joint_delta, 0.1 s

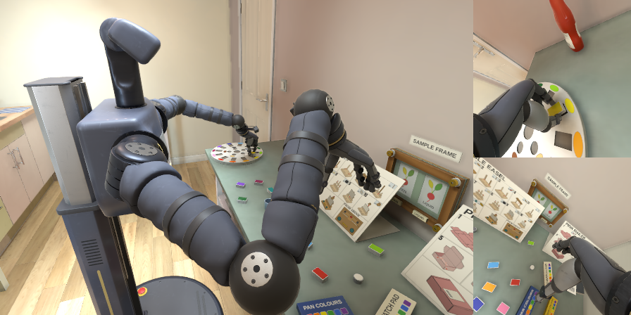R joints 70 58 -41 116 65 -98 44, 521 -282 291, 0 0 -100, 100 0 0, 96, tips 15 -12 123, 21 106 124, 4 106 125, -13 107 122, -28 104 102. L joints 73 75 -91 87 51 -52 66, 557 540 44, 0 0 -100, -81 -59 0, 11, tips 16 -27 124, 15 -62 126, 6 -45 63, -10 -42 56, -22 -42 51. Torso joints 571. Base. Camera 158 -736 604, 21 89 -41, 97 -24 -2

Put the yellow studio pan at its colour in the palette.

L494503498494511527468489t501485496i502514495m500500501r500500500l501501501 B500500500
